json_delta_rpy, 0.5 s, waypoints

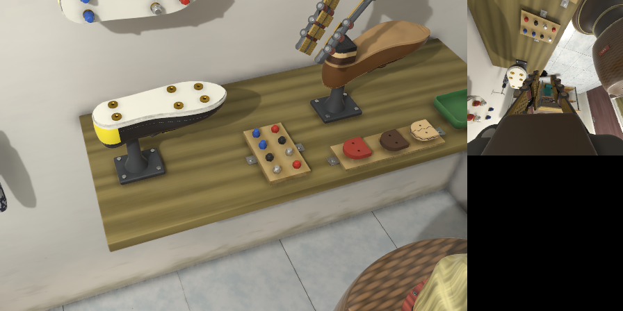R 536 -84 281, -9 62 -78, -97 -23 -7, 25. Camera -60 391 787, 61 -32 -72, -45 -89 1

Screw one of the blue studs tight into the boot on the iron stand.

{"arm": {"position": {"x": 61.7, "y": 47.0, "z": -90.6}, "rotation": {"roll": -17.4, "pitch": -2.6, "yaw": 30.3}}}
